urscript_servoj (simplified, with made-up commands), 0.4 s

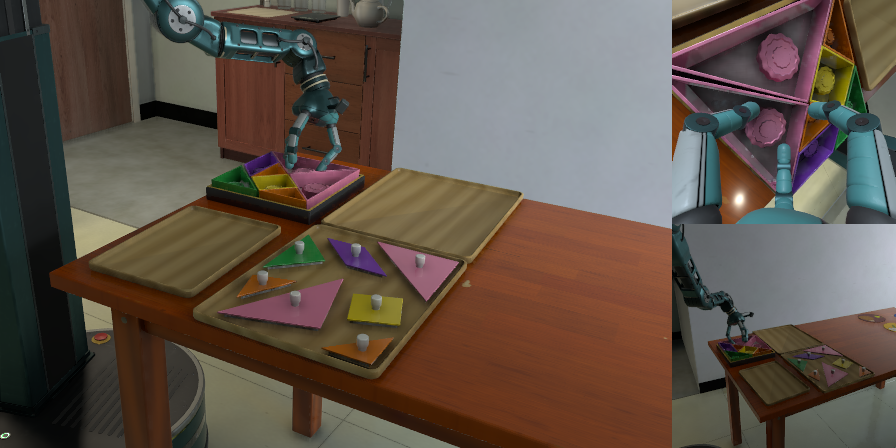R joints -38 25 57 -33 -69 -160, 458 162 52, -12 -51 -85, -94 -22 26, 66, tips 0 -41 153, 35 20 152, -36 21 153. Torso joints 750. Base. Camera 828 -1194 530, -19 90 -40, 97 23 4
servoj([-0.6624, 0.4343, 0.9960, -0.5816, -1.1963, -2.7932])
rq_move(142)
set_thumb([0.000, -0.041, 0.153])
set_index([0.035, 0.020, 0.152])
set_middle([-0.036, 0.021, 0.153])
set_torso([0.750])
set_base([0.000, 0.000, 0.0000])

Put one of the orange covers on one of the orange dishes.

servoj([-0.6533, 0.4033, 1.1248, -0.5656, -1.2715, -2.8453])
rq_move(118)
set_thumb([0.000, -0.048, 0.153])
set_index([0.041, 0.024, 0.152])
set_middle([-0.042, 0.024, 0.153])
set_base([0.000, 0.000, -0.0002])
